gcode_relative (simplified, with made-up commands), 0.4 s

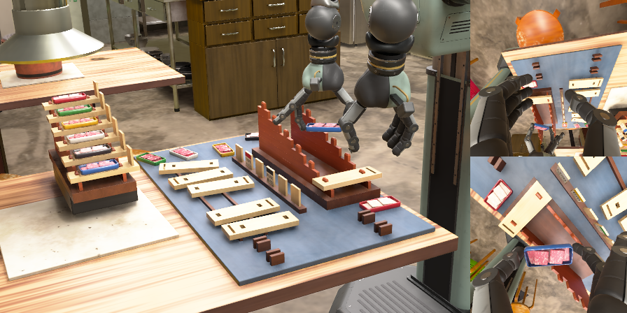R 368 72 165, 0 0 -100, 78 -62 0, 78, tips 0 -49 144, 23 104 128, 0 46 147, -23 104 128. L 452 386 232, -6 -25 -97, 97 -23 0, 53, tips 0 36 144, 23 -34 146, 0 -34 146, -23 -34 146. Base. Camera 1080 1266 616, -36 -87 -35, -92 40 -5

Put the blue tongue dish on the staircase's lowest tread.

T1 G91 G1 X-7.3 Y69.7 Z-33.4 A-0.3 B0.2 C28.4 S63.6
T2 G91 G1 X0.0 Y0.0 Z0.0 A0.0 B0.0 C0.0 S53.1
